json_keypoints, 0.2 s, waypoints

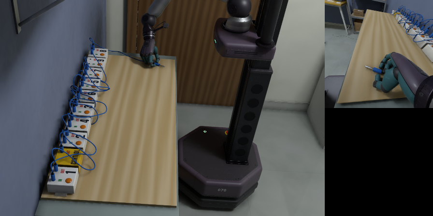R 430 36 9, -41 16 -90, 37 93 0, 10, tips 17 29 107, 17 66 108, 6 43 74, -10 40 66, -21 39 60. Base. Camera 449 1804 1111, -3 -79 -61, -100 -2 7
{"arm": {"points": [479.1, 16.4, 117.2, 424.9, 21.9, 9.3, 436.0, 50.1, 9.4], "thumb": [17.3, 29.0, 106.6], "index": [17.4, 65.7, 107.8], "middle": [6.3, 43.0, 73.6], "ring": [-9.6, 40.5, 66.1], "little": [-21.1, 38.8, 59.9]}, "base": [0.0, 0.0, 0.000]}

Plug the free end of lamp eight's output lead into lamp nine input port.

{"arm": {"points": [479.1, 16.4, 117.3, 426.2, 25.3, 9.4, 434.7, 46.8, 9.5], "thumb": [17.3, 34.0, 106.6], "index": [17.4, 60.7, 107.8], "middle": [6.3, 43.4, 73.5], "little": [-21.7, 39.0, 59.3]}, "base": [0.0, 0.1, 0.000]}
